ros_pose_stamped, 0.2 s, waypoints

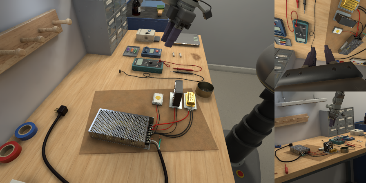R 443 -358 1108, 31 -17 -93, 34 94 -6, 30. Camera 835 38 1360, -39 -61 -69, -84 55 -1
pose: {position: {x: 0.4426, y: -0.3581, z: 1.1079}, orientation: {x: 0.166, y: 0.969, z: -0.061, w: 0.171}}
gripper: {position: 0.0303}

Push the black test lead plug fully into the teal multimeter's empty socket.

pose: {position: {x: 0.4829, y: -0.4113, z: 1.0887}, orientation: {x: 0.227, y: 0.939, z: -0.091, w: 0.241}}
